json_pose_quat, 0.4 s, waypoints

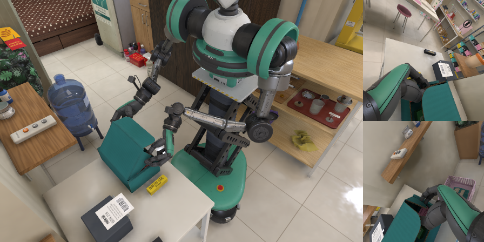R 489 -140 118, 74 57 -36, 44 -82 -38, 38, tips 15 19 124, 25 72 125, 6 72 126, -10 42 60, -21 39 55. L 500 54 102, 89 -29 -36, -15 -92 37, 0, tips 14 -37 124, 24 -49 125, 5 -54 126, -10 -43 56, -22 -42 51. Base. Camera 755 507 811, -48 -51 -71, -71 70 -2
{"right": {"position": [0.489, -0.140, 0.118], "rotation": [0.288, -0.820, -0.096, -0.485], "gripper": 0.038, "thumb": [0.015, 0.019, 0.124], "index": [0.025, 0.072, 0.125], "middle": [0.006, 0.072, 0.126], "ring": [-0.010, 0.042, 0.060], "little": [-0.021, 0.039, 0.055]}, "left": {"position": [0.500, 0.054, 0.102], "rotation": [0.200, 0.823, 0.041, 0.530], "gripper": 0.000, "thumb": [0.014, -0.037, 0.124], "index": [0.024, -0.049, 0.125], "middle": [0.005, -0.054, 0.126], "ring": [-0.010, -0.043, 0.056], "little": [-0.022, -0.042, 0.051]}, "base": [0.000, 0.000, 0.000]}

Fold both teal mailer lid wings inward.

{"right": {"position": [0.466, -0.159, 0.128], "rotation": [0.287, -0.822, -0.101, -0.481], "gripper": 0.058, "thumb": [0.015, 0.010, 0.124], "index": [0.024, 0.084, 0.125], "middle": [0.006, 0.084, 0.125], "ring": [-0.010, 0.040, 0.065], "little": [-0.021, 0.039, 0.058]}, "left": {"position": [0.501, 0.052, 0.100], "rotation": [0.203, 0.824, 0.039, 0.527], "thumb": [0.019, -0.051, 0.120], "index": [0.022, -0.043, 0.123], "middle": [0.005, -0.045, 0.121], "little": [-0.021, -0.041, 0.051]}}
